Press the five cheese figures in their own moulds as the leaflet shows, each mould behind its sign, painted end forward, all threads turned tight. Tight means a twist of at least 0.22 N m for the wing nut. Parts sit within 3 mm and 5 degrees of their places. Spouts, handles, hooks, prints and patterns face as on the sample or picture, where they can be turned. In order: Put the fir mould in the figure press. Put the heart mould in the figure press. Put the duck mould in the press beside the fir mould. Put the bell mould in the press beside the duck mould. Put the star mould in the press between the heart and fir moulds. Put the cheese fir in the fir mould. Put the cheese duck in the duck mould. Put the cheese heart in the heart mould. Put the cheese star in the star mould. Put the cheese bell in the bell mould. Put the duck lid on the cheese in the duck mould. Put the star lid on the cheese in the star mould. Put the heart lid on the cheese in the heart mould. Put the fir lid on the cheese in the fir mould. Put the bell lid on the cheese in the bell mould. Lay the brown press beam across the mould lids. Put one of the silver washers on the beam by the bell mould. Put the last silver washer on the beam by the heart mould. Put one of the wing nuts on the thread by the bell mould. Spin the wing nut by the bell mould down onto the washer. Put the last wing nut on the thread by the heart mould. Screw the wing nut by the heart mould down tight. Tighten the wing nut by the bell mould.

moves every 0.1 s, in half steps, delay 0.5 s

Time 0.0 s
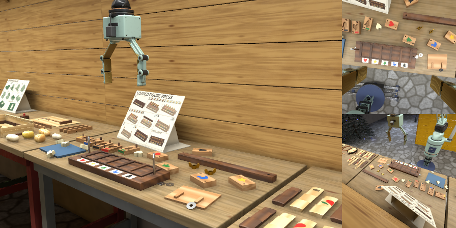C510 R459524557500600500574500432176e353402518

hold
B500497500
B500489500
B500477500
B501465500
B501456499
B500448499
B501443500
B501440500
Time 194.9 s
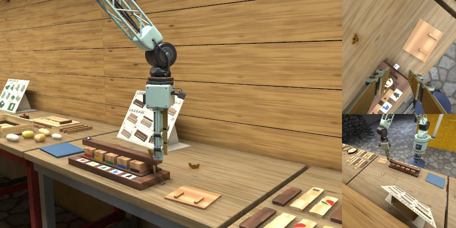C510 R492581539499600501482501402058e414419496

R471500535499482502500
R491500540499482502500
R515502540499482502500
R535502540499482502500
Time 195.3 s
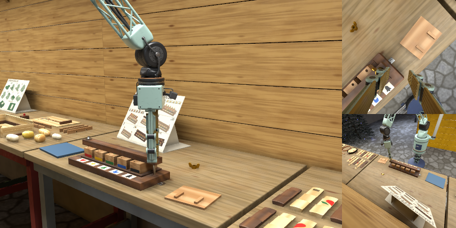C510 R484581534501600501494501400058e409414493

R551502529501482503500
R561502521502484501500
R566500505503484499500
R559502491503482499500
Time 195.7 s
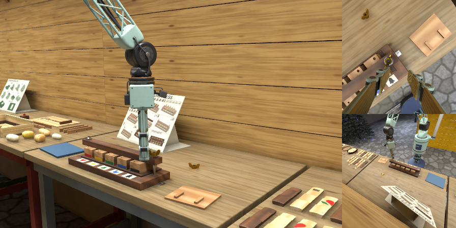C510 R477581540501600500508500400057e406412498

R544502476501482498500
R528502467502484496500
R506500461502484496500
R486498457501482498500
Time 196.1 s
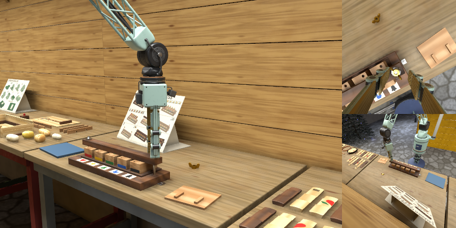C510 R487581547499600499522499402058e411419501

R466500463499482497500
R455500469498484499500
R448498483498482499500
R452500500499482502500
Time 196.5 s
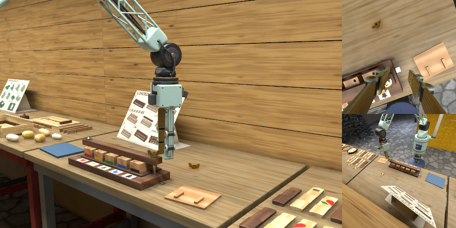C510 R497582543499600500535500406058e417423499

R459500519499482502500
R476500533497482501500
R493502545497482501500
R514502552499482502500
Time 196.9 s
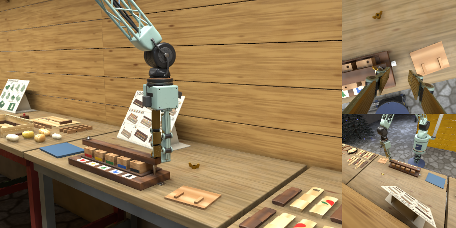C510 R491582535500600501546500411058e414418494

R532502551501482503500
R545500546502484501500
R554502535503484499500
R546502520503484499500
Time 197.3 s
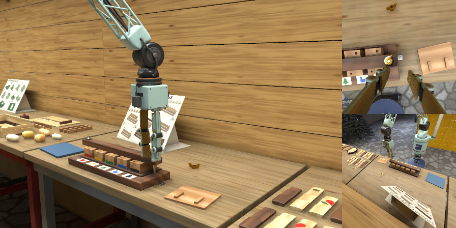C510 R483582538501600500558500419057e409414496

R504502502
R465502491
R452500490
R464500493
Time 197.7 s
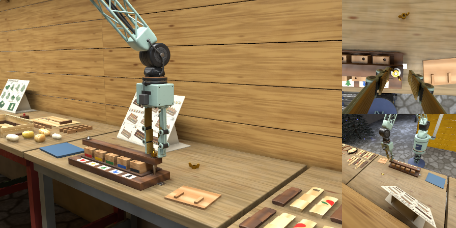C510 R488582549499600499569500427058e412421502

R480502495500500500500
hold
hold
hold
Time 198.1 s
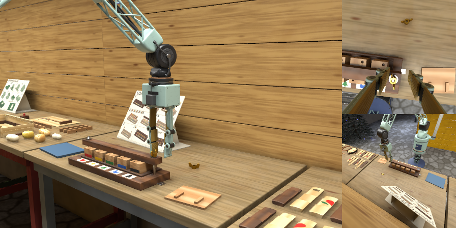C510 R490582550499600500574501432058e414423503

R502486501500500500477
R505472504500504500500
R520458518500518500500
R539456535500534500500
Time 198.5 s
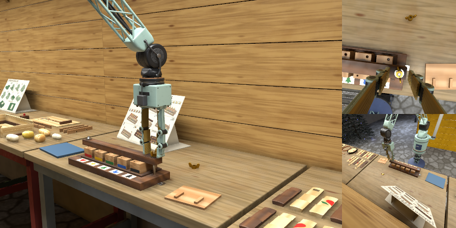C510 R485582549501600500574500432058e410419502

R556464551499548502500
R566476562499558502500
R575490568500562500500
R575498568501564498500
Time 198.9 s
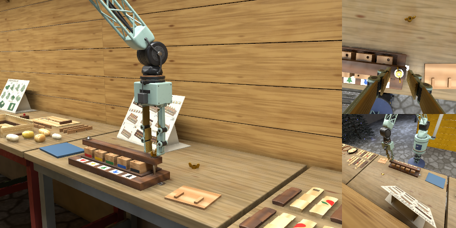C510 R486579550500600500573500432045e409418502

R575506568502564496500
R575520568502562496500
R570540564502560496500
R565560560503556497500
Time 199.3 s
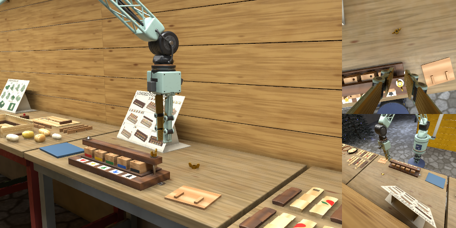C510 R497571560499600500546500411035e413424506

R553582548503544497500
R539594535502532495500
R524592524502520495500
R512574512504510495500
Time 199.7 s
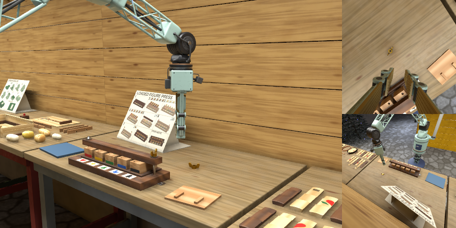C510 R513572574499600499500499400035e423441515

R505550504
R502530501
R499514502
R500504500501500498500
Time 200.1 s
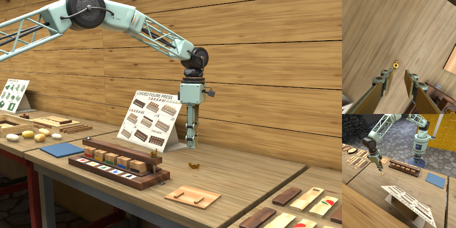C510 R524588584498600499467498406035e433465523

hold
hold
R500510500
R500518500
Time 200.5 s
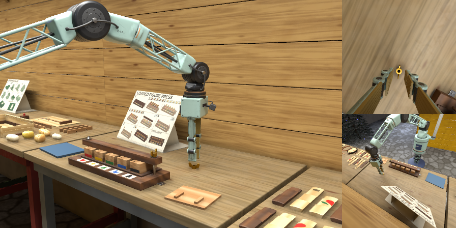C510 R526599586499600500462500407035e435471525

R502530501
R502534501
R500528500
R498518499
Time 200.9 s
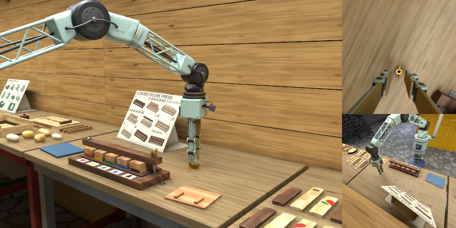C510 R526600586500600500462500407035e435470524

hold
hold
hold
R502500501500498500477
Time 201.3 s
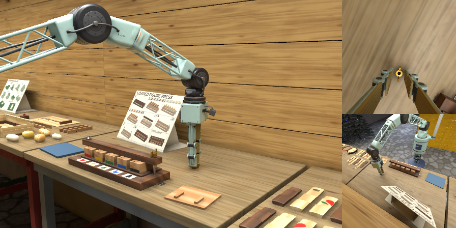C510 R526605586500600500462500407035e436474525

hold
hold
hold
hold
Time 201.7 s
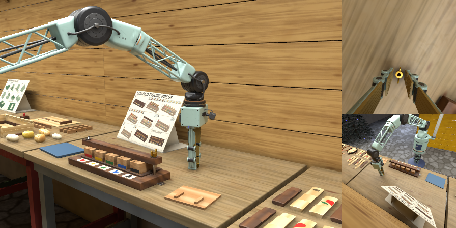C510 R526608586500600500462500407035e436475525

hold
R498498499
R496486500
R490472502
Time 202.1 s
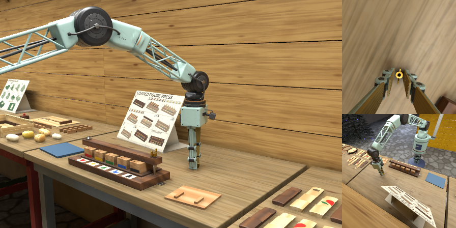C510 R526608586500600500463500407021e437475525

R463458510500496500500
R433452518500490500500
R405450526498486499500
R393458529497484501500
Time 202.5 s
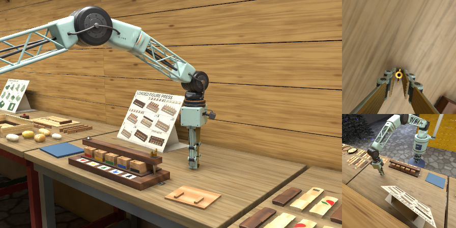C510 R526607586500600500463500407020e436475525

R383468531497482503500
R381470532498482505500
R382470533498484505500
R383472531498484505500
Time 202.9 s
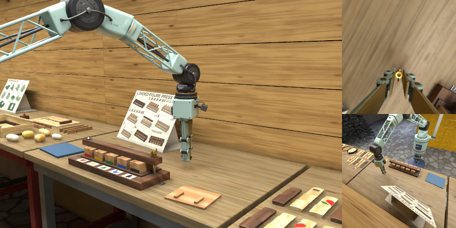C510 R515598589501600501468502405020e431464526

R382472533498482505500
R382472533498482504500
R383474531498482504500
R383472531498482504500
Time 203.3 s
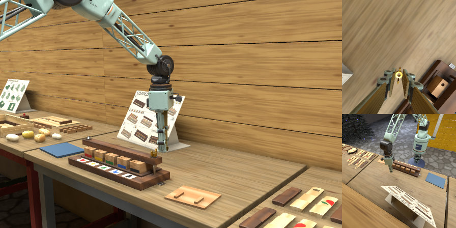C510 R490591596502600501480501402020e415445529

R382472533498484504500
R382472535498484504500
R382474533500482504500
R385476532499482506500
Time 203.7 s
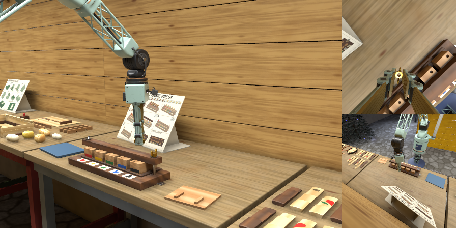C510 R464585603502600500493500400020e400432533

R392478531500484504500
R405484527498486504500
R425490521498490504500
R442498518498492504500
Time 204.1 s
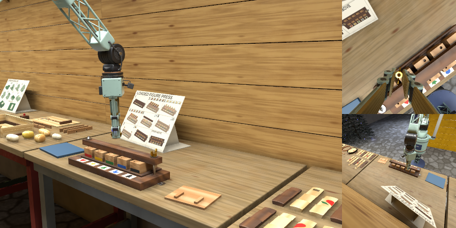C510 R439579610503600500506500400020e384422535

R462506511500494504500
R480510506
hold
R499502502
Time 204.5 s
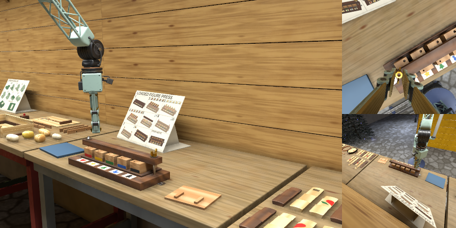C510 R416575616502600500518500402020e370415537

hold
hold
hold
R500510500
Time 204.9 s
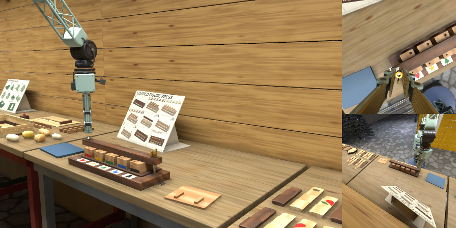C510 R409576618501600500521500402020e365415539

R500520500
R500522500
R500516500
R500512500
R500510500500502500500
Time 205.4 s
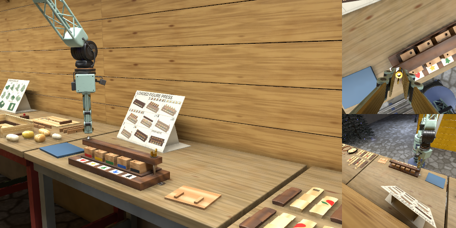C510 R409576618500600500521500402020e366415539

R500506500500514500500
R500504500500532500500
R500504500500554500500
R500504500500572500500
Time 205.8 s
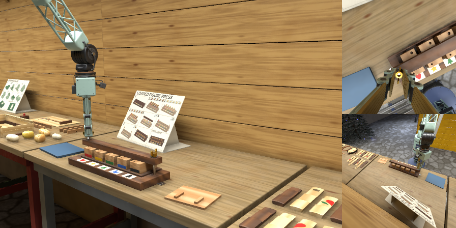C510 R409580618500600500521500402020e366417541

R500504500500580500490
R500504500500582500500
R500504500500582500500
R500504500500582500500
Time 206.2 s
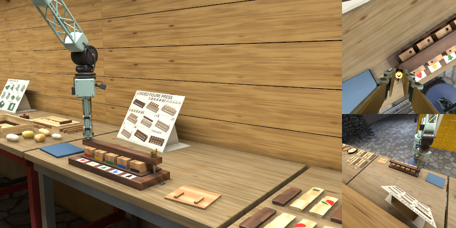C510 R409581618500600500509500400020e367417541

R500504500500582500500
R500504500500582500500
R499504502500570500500
R499504502500552500500
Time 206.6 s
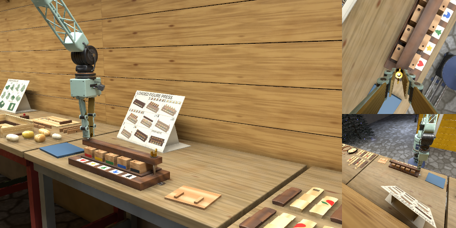C510 R409581618500600500454500411020e367417541

R499504502501532498500
hold
hold
R500504500502500501538
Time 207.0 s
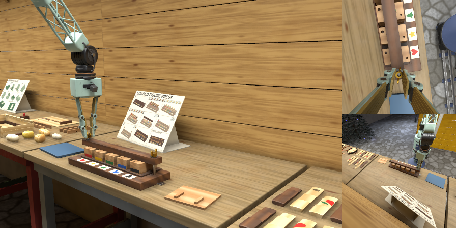C510 R409581617500600500411500455020e367417541

hold
R500504500500500500500
hold
hold
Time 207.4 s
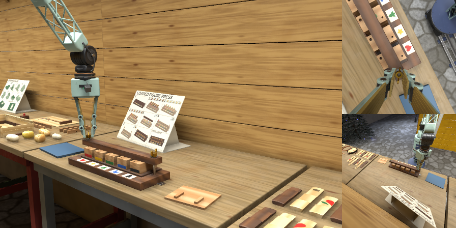C510 R409581617501600500402501479020e366417541

hold
hold
R495498482500496500500
R487494455500488500500
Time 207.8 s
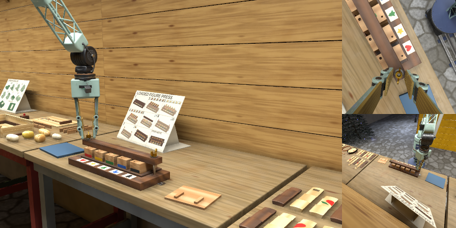C510 R409582617500600500402500479044e367417541

R480492443500484500500
R474496451500482500500
R467500470497482501500
R461500489497484501500
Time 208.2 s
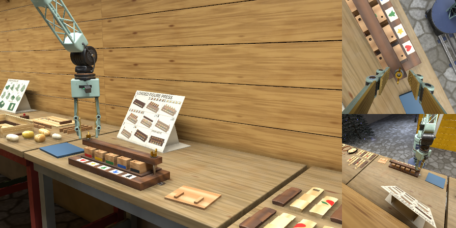C510 R409582617500600500402500478058e367417541

R459502513497484501500
R460500530497482501500
R470500543499482502500
R480500550499482502500
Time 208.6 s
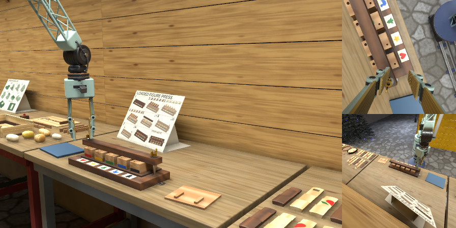C510 R404581607501600501406501466058e364411535

R498502549499482502500
R515504544502482501500
R532502525502482501500
R542500508502482501500
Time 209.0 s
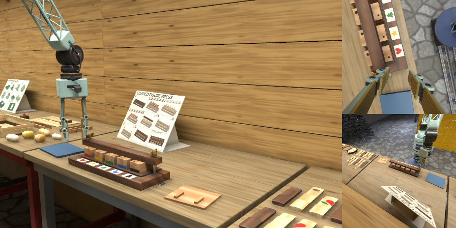C510 R396581610501600500411501455058e359410537

R552500491503482499500
R554500472503482499500
R547500458503484499500
R539500447500484500500
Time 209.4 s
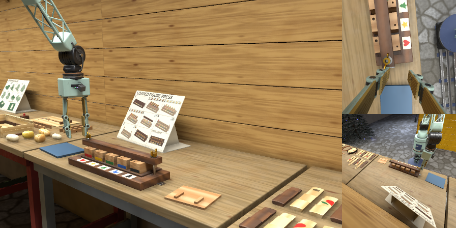C510 R396581620500600499418500443057e359415543

R519498443500482500500
R503500449501482498500
R483500460499484497500
R468500475496484498500
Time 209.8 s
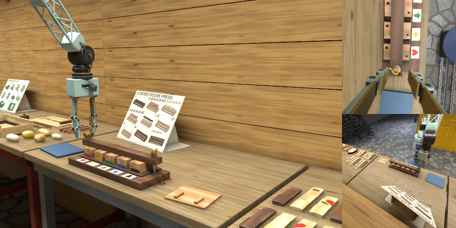C510 R407581616500600500427500432058e365416541

R455500493496482500500
R449500510497482501500
R452502524497482501500
R461500537500482500500
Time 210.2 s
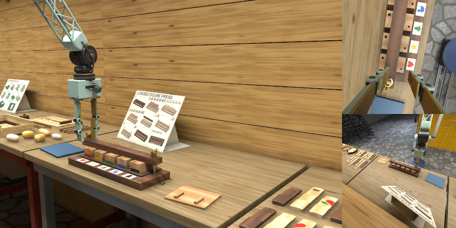C510 R410581605500600502436501423058e368412535

R478500545500484500500
R496500542499482502500
R517502536499482502500
R536502527502482501500
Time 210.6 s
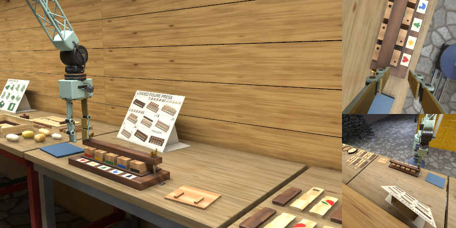C510 R401581605500600500447501415058e363409534

R552502512502482501500
R564502500502482501500
R564502485502484501500
R557500471503484499500
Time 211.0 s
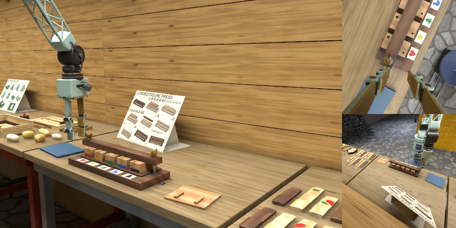C510 R397581613500600499459500409057e360412539

R541500462502484496500
R523498458501484498500
R502500457499482497500
R482500461499482497500
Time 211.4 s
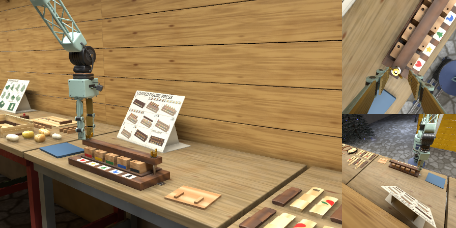C510 R409582615499600499472499404058e366416541

R461500474498482499500
R449500486498482499500
R445500502498482499500
R448500514497484501500
